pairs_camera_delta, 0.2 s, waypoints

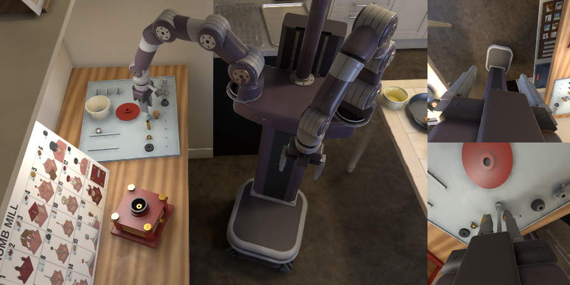R -295 -158 1662, -1 62 78, 40 -72 57, 30. L 262 84 1156, 0 62 78, -95 -24 18, 94. Base. Camera 1292, 0 -62 -78

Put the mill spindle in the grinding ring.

R: position x=+0 y=+0 z=+0 rotation rx=+0.0 ry=+0.0 rz=+0.1 grip=-30 | L: position x=+0 y=+0 z=+0
